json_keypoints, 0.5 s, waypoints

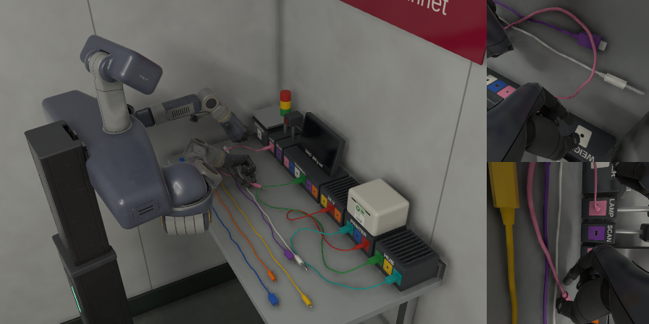R 514 196 13, 26 -66 -70, 94 34 2, 10, tips 14 29 124, 15 64 126, 6 44 75, -10 40 66, -21 39 60. L 615 393 85, 78 38 -50, 11 70 70, 5, tips 15 -33 124, 16 -61 125, 6 -44 74, -10 -40 66, -22 -39 60. Base. Camera -259 -1008 1091, 43 70 -57, 83 -55 -5
{"right": {"points": [482.8, 275.2, 97.1, 499.5, 190.7, 12.2, 527.8, 201.0, 12.9], "thumb": [14.0, 28.8, 124.3], "index": [15.4, 64.2, 125.5], "middle": [5.8, 43.8, 74.6], "ring": [-9.8, 40.1, 65.8], "little": [-20.9, 39.4, 59.7]}, "left": {"points": [521.8, 347.4, 145.2, 616.4, 401.7, 93.7, 613.7, 384.3, 76.4], "thumb": [14.9, -32.6, 124.3], "index": [15.6, -60.7, 125.3], "middle": [6.2, -44.0, 74.2], "ring": [-9.7, -40.1, 65.8], "little": [-21.6, -39.1, 59.6]}, "base": [0.0, 0.0, 0.000]}

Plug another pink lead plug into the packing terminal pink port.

{"right": {"points": [485.9, 269.5, 96.2, 503.0, 185.3, 11.0, 530.7, 195.5, 11.7], "thumb": [17.0, 29.7, 124.4], "index": [14.6, 64.7, 126.0], "middle": [5.7, 43.6, 74.5], "little": [-20.6, 39.5, 59.9]}, "left": {"points": [522.1, 347.2, 145.2, 616.7, 401.6, 93.9, 614.0, 383.9, 76.3], "thumb": [14.6, -32.2, 124.4], "index": [15.0, -61.7, 125.6], "middle": [5.8, -43.8, 74.1], "ring": [-9.8, -40.2, 66.2], "little": [-20.9, -39.0, 59.5]}, "base": [0.1, 0.0, 0.000]}
